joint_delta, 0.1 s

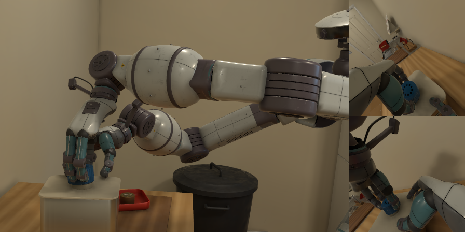R joints 78 36 -42 101 -140 50 -91, 888 -55 181, 30 81 -51, 94 -33 2, 43, tips 25 15 153, 23 102 155, 9 54 89. L joints 129 11 -98 66 66 -102 109, 911 11 207, 1 0 -100, -54 -84 -1, 51, tips 22 -19 153, 30 -92 154, 6 -88 153. Torso joints 418. Camera 1112 973 528, -40 -90 -19, -92 39 6

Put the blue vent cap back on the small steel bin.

R504499498496503505497505t496497500i499503500m500500501 L508571501598477652301485t502489499i500509499m500500501 T497
